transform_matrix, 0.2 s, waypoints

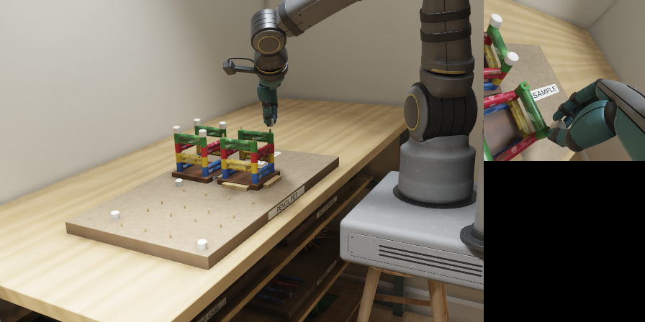R 402 10 954, 0 1 -100, 40 -91 -1, 10, tips 12 28 104, 18 50 105, 3 51 105. Base. Camera -145 999 1230, 50 -81 -31, -86 -52 -5
matrix: 0.915 0.404 0.001 0.402 0.404 -0.915 0.013 0.010 0.006 -0.011 -1.000 0.954; gripper: 0.010; thumb: 0.012 0.028 0.104; index: 0.018 0.050 0.105; middle: 0.003 0.051 0.105
base: 0.000 0.000 0.000

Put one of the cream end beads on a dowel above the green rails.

matrix: 0.915 0.404 0.009 0.402 0.401 -0.910 0.108 0.009 0.052 -0.095 -0.994 0.947; gripper: 0.000; thumb: 0.012 0.032 0.103; index: 0.018 0.048 0.105; middle: 0.003 0.050 0.104
